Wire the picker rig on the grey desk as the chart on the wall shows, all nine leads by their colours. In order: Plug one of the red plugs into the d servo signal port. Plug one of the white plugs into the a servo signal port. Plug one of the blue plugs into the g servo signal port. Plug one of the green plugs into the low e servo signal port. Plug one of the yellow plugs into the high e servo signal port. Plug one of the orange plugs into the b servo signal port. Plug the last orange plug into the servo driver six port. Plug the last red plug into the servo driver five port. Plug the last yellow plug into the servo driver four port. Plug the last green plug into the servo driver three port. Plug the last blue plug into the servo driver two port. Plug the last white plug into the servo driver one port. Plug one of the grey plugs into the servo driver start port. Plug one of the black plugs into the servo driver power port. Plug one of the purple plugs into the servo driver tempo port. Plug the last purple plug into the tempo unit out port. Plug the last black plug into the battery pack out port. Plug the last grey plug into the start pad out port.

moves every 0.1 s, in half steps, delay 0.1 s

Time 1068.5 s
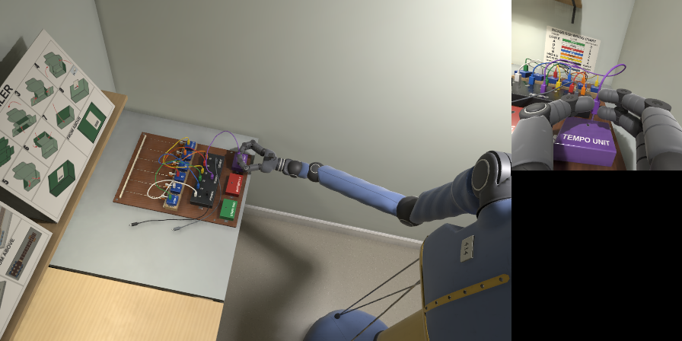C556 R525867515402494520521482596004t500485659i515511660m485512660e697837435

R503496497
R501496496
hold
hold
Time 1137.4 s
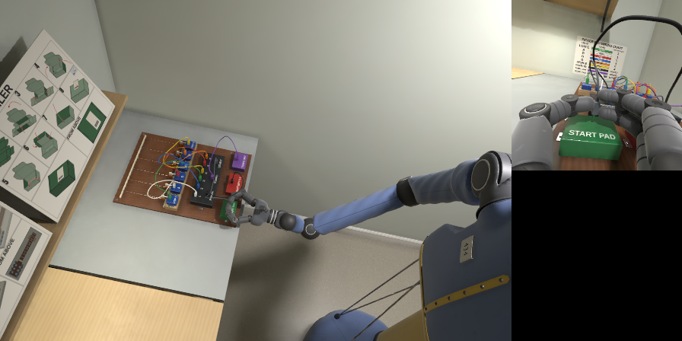C556 R515870451403492522523487596004t500485658i515511660m485513660e696829453

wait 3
R499498499
R497500500
R497500500
R497500500
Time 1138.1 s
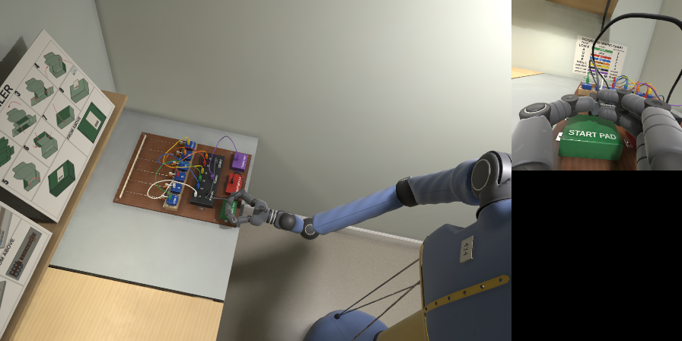C556 R515870452403492523523486596004t500485658i515511660m485513660e695830453

hold
R497498497
R496500499
R496500499
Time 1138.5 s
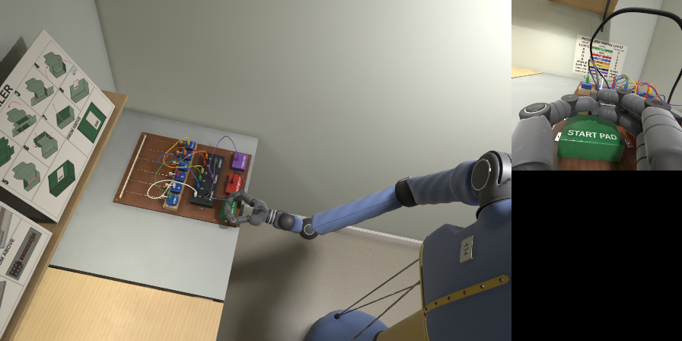C556 R514871452403492523523487596004t500485658i515511660m485513660e694830453

R497500500
R497500500
R503496497t500504498m500496498
hold
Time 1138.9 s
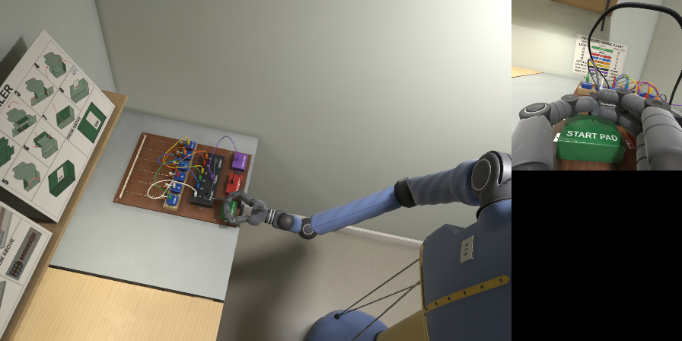C556 R513871452403492523523487596004t500485658i515511660m485513660e694830452

hold
R501496499
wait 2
R501498499
R501500499501500501500t500505498i500496498m500495498
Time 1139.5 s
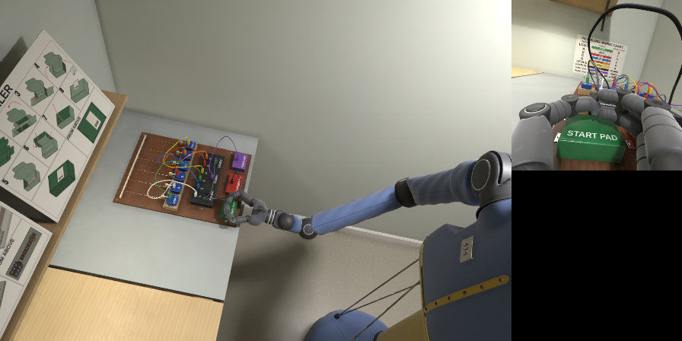C556 R513871452403492523523487596004t500485658i515511660m485513660e694830452

R503502497500500503500
R503502497500500503500
R503502497t500505497
R501502499t500506497i500495498m500494498
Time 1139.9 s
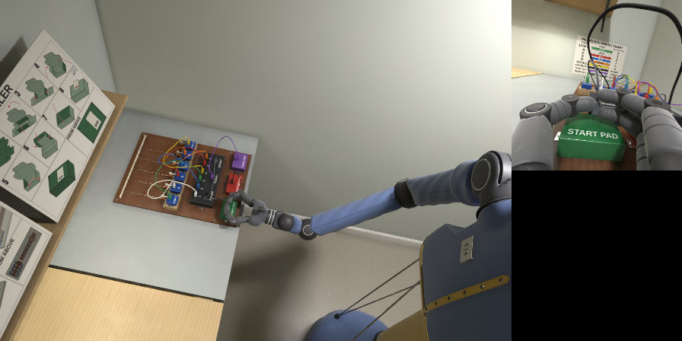C556 R513872452403491522524487596004t500486658i515511660m485513660e693830451

R501502499t500507496i500495497m500494497
Ri500494497m500493496
hold
Rm500493497
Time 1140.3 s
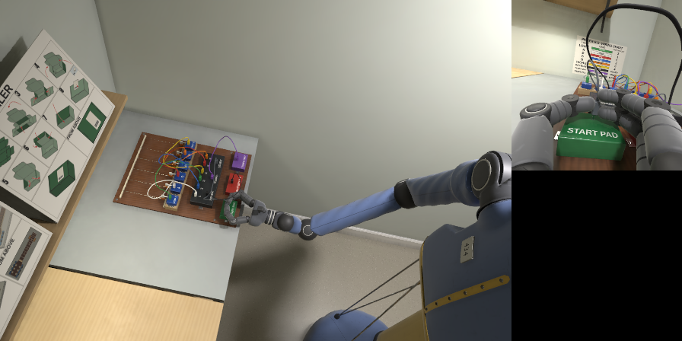C556 R513872452403491523524487596003t500486658i515511660m485512660e693830451

R503500497t500508495i500493496m500492496
R503502497501500501500t500511494i500491496m500490495
R503506497t500512493i500491495
R503506497501500501500
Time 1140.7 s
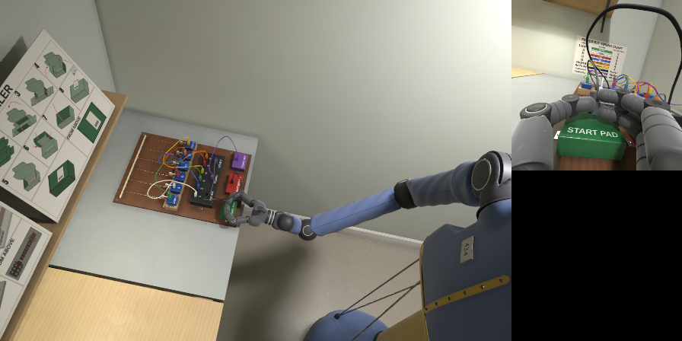C556 R514873452403490522524486596002t500486658i515510660m485512660e693831451

R503504497i500491495
R503506497
R504508498m500489494
hold
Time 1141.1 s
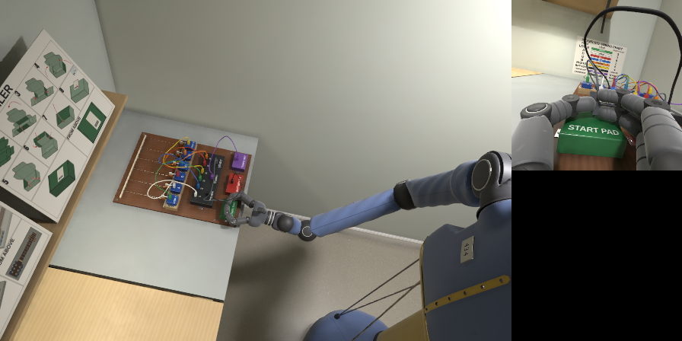C556 R514873452403489523524486596002t500487658i515510660m485512660e693831450

hold
R503506497
hold
R503506497501500501500
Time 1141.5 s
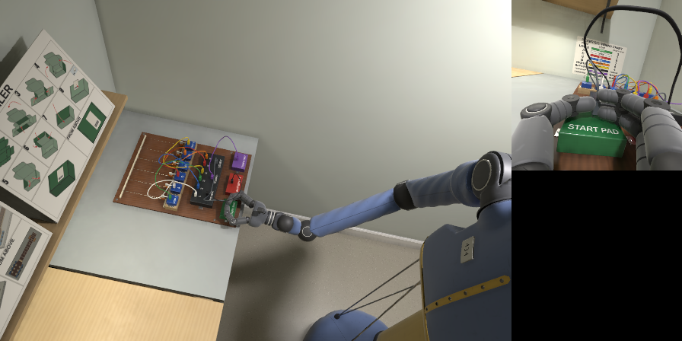C556 R514873452403489523524486596002t500487658i515510660m485512660e693831450

R501504499t500510494i500492496m500491495
R501502499500500500500t500509495m500492496
R501498499t500508495i500493497
R500496497
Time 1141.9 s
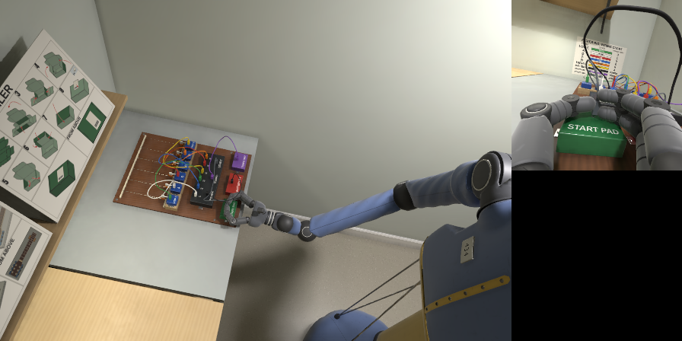C556 R514873452403489523524486596002t500486658i515510660m485512660e693831450

Rt500505497i500497498m500495497
Rt500499499i500503499m500501499
Rt500495500i500507500m500505500
Rt500494501i500508501m500506500
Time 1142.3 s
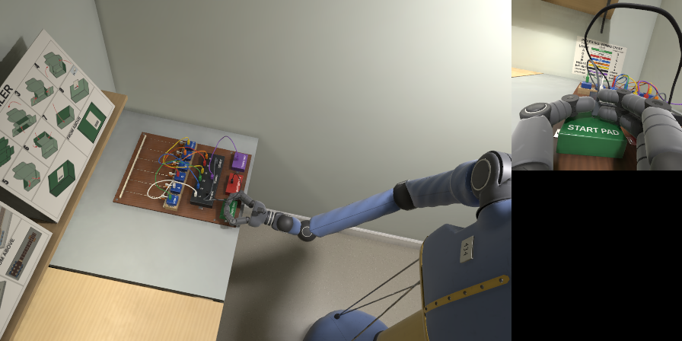C556 R513873452403489523524486596007t500485658i515513659m485514660e693831450

Rt500494501m500505500
Rt500498500i500502500m500502500
hold
R500496500499500499500
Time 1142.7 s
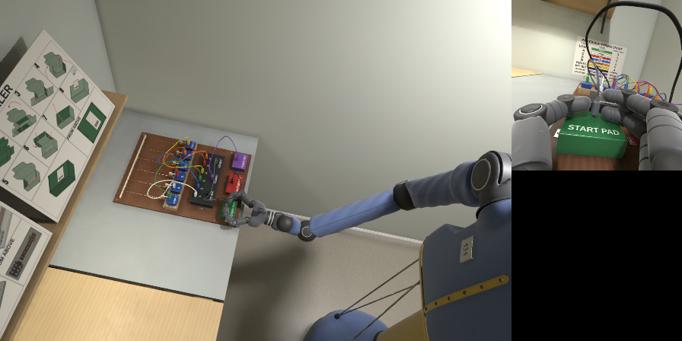C556 R513873452403489523524486596016t500480658i515518660m485519660e693831450

R499492501489500482500
R499488501482500470500
R500486500486500476500
Rt500505500i500496500m500496500
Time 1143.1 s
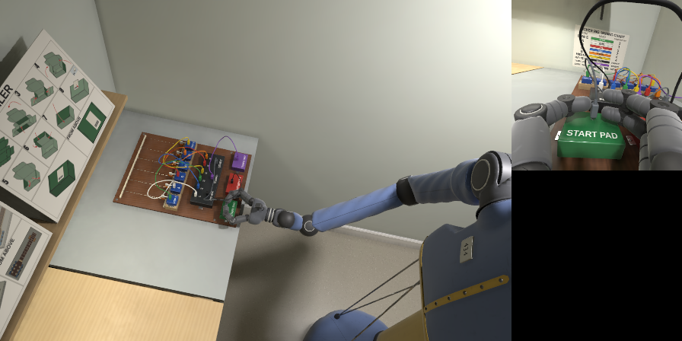C556 R513872453403505523523491597016t500480658i515518660m485519660e696828455

R501496499500498497500t500506500i500495500m500495500
Rm500495500
Rt500498500i500495500m500495500
Ri500495500m500498500
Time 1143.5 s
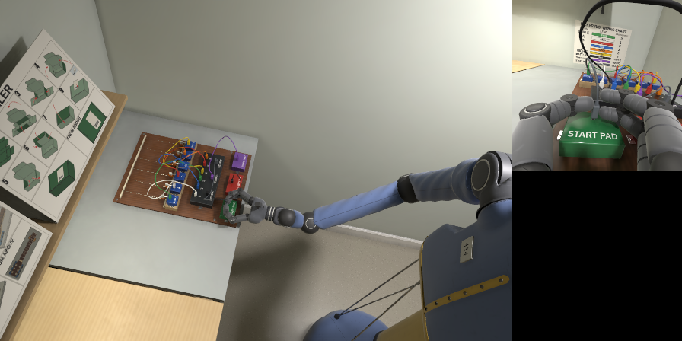C556 R513872453403506522522491597007t500484659i515513660m485514660e696828456

R501496499t500498500i500495500m500500499
Ri500499500m500499499
Rt500504499i500499499m500497499
Rt500507497i500497498m500494498
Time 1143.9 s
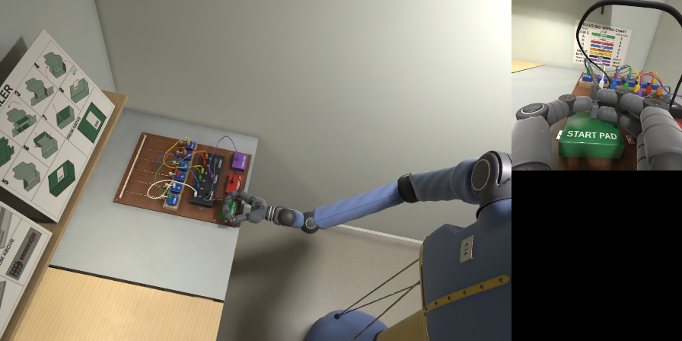C556 R513872453403506522522491597006t500482659i515510660m485513660e696828456

Rt500508496i500495497m500493497
Rt500507496
Rt500507497m500493497
hold
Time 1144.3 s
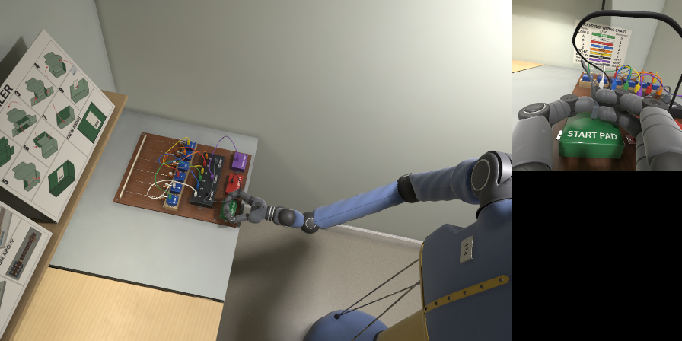C556 R513872453403506522522491597003t500485658i515508659m485512660e696828456

Ri500496498
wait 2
R501500499t500510494i500493496m500490495
R501502499t500513492i500491495m500487494e494498503
R501504499t500513492i500491495e494498503
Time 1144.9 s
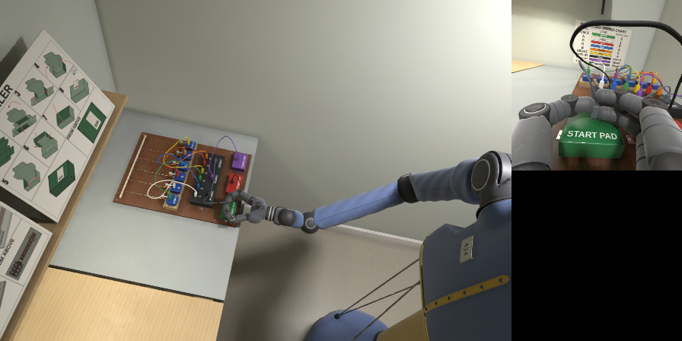C556 R513872453403506522522491597001t500486658i515507658m485512660e696828456

R501506499e494500500
R501508499t500513493m500487494
R503510497
R503512497
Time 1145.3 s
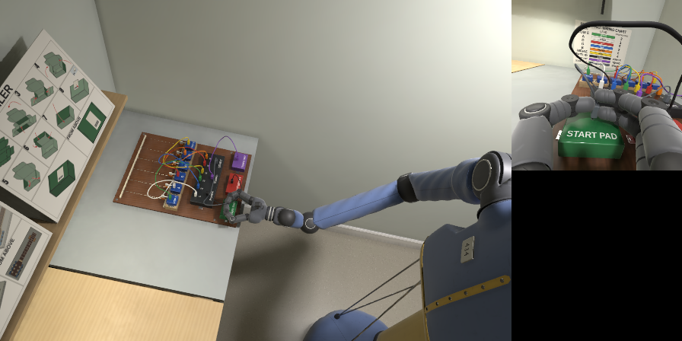C556 R513872453403506522522491597000t500486657i515506658m485511660e696827457

R503514497
R503516497
R503518497
R503518497
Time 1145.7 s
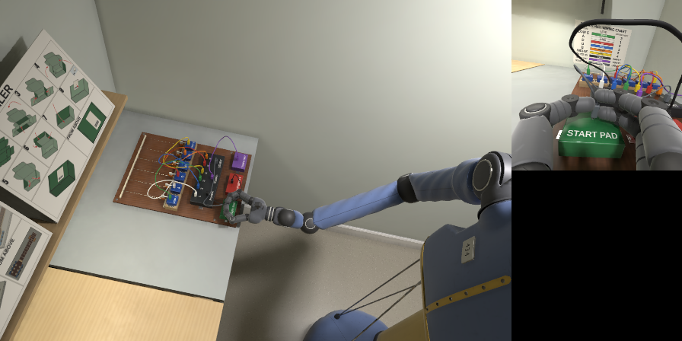C556 R513873453403506522522491597000t500486657i515506658m485512660e695828456

hold
hold
hold
R501504499
R501498499
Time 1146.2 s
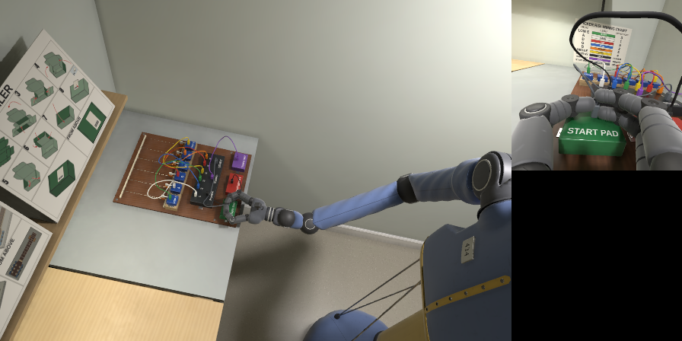C556 R513873453403507522522491597000t500486657i515506658m485512660e695828456

R501498499t500509495i500497497m500491495
R501498499t500501498i500505500m500500498
Rt500495501i500511502m500506500
Rt500494501i500511502m500506500
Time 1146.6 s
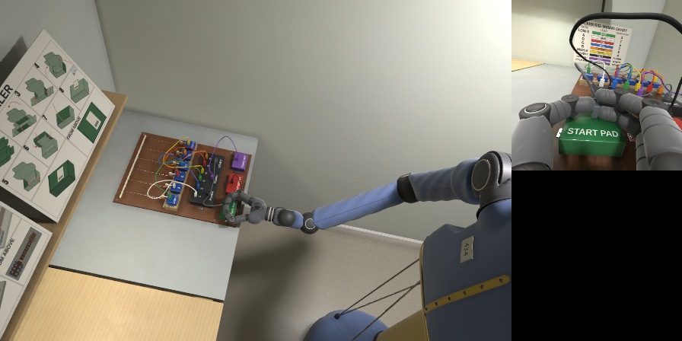C556 R512873453403507522522491597004t500485657i515509658m485513659e696828456

Ri500510502m500506501
Rt500497501i500504501m500503501
Rt500499500i500501500m500501500
Rt500501500i500499500
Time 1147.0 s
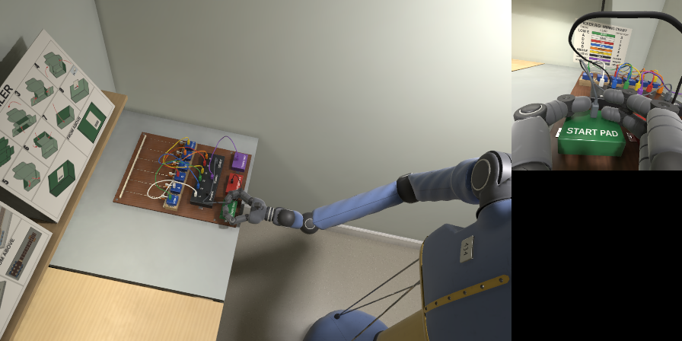C556 R513873453403506522522491597016t500480658i515519660m485519660e696828456

Rt500501500
hold
R503496497
R506494497t500498500i500501500m500502500
R511492497
R518488495
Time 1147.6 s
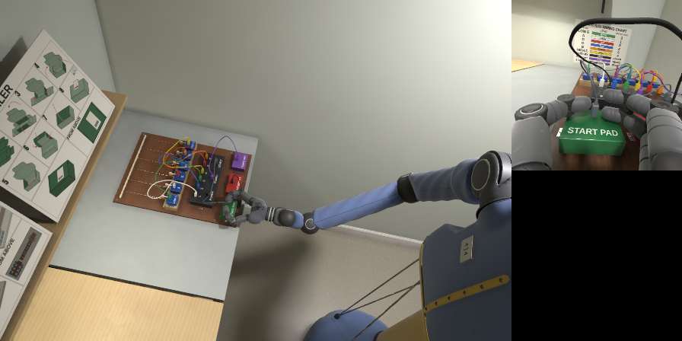C556 R513873453403507522522491597018t500479659i515519660m485520660e697828456

R527482492
R534474490
R535470492e530488517
R529474492e523488516
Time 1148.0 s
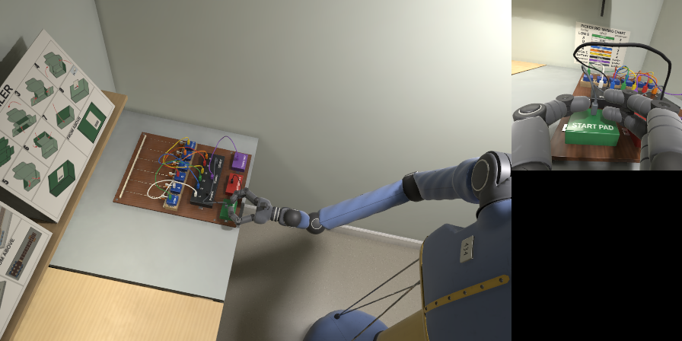C556 R520869451403507522522491597019t500478659i515520661m485520660e703826459

R517484494e512494508
Re503498503
hold
hold
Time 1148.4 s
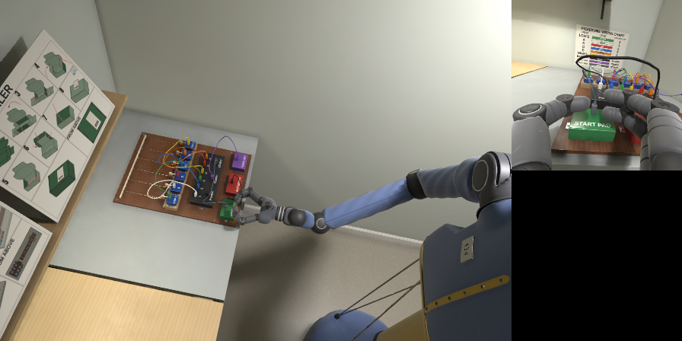C556 R522867450403507522522491597019t500478659i515520661m485520660e705825460

R522494493
R546492488
R570486483
R581480480e564480513
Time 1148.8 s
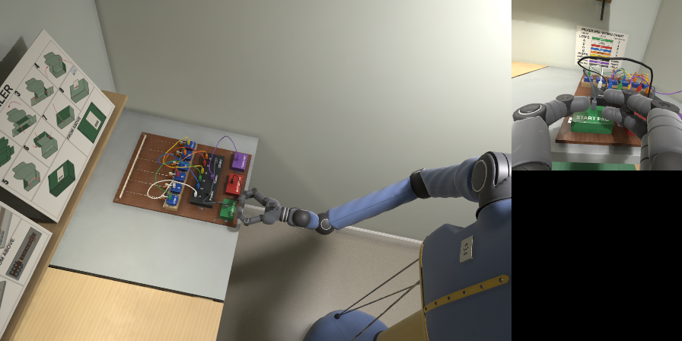C556 R530866449403507522522491597019t500478659i515520661m485520660e712823460

R585472478e567474519
R584466480e566472517
R571460482e559472516
R556460484e546476512
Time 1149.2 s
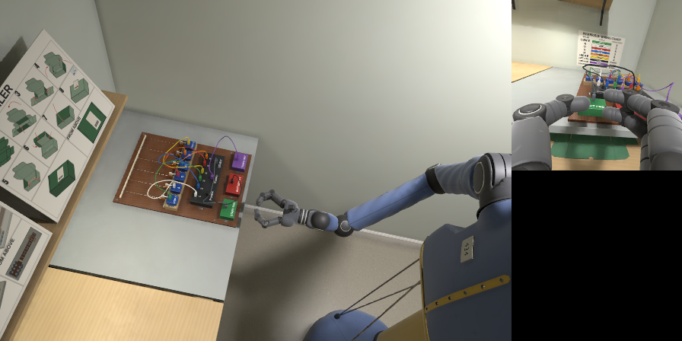C556 R547859445403507522522491597019t500478659i515520661m485520660e726817464

R536468490e532482510
R522476493e519488509
R513488495e509494505
R504494496e503498503
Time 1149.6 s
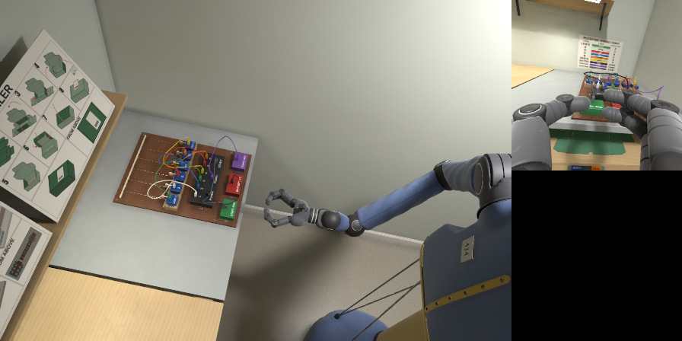C556 R553855443403507522522491597019t500478659i515520661m485520660e731815466

Re500498500
hold
hold
hold
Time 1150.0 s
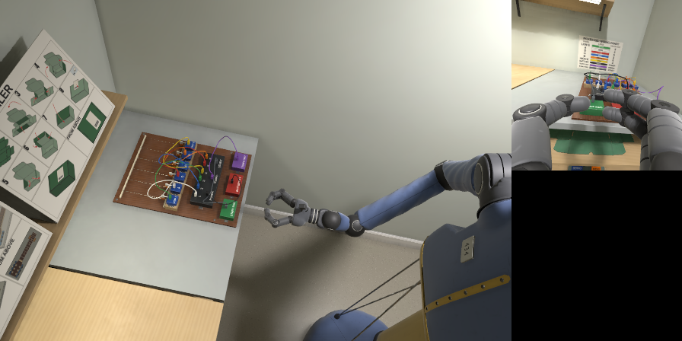C556 R553855443403506522522491597019t500478659i515520661m485520660e731815466

hold
hold
hold
hold
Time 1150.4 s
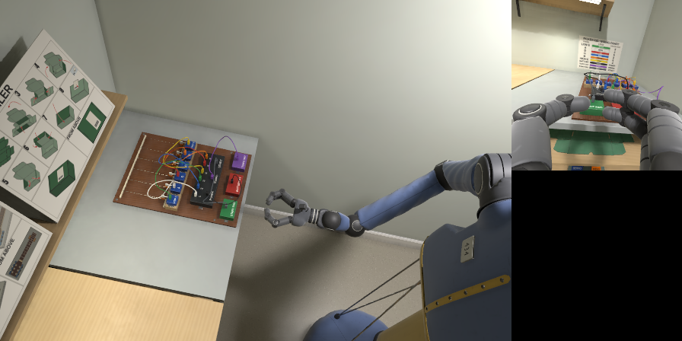C556 R553855443403506522522491597019t500478659i515520661m485520660e731815466

hold
hold
hold
hold
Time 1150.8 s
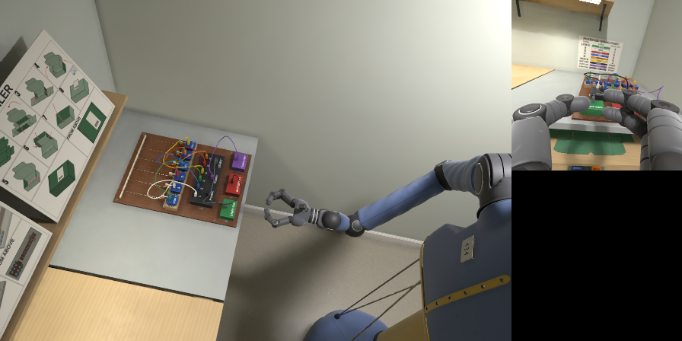C556 R553855443403506522522491597019t500478659i515520661m485520660e731815466

done
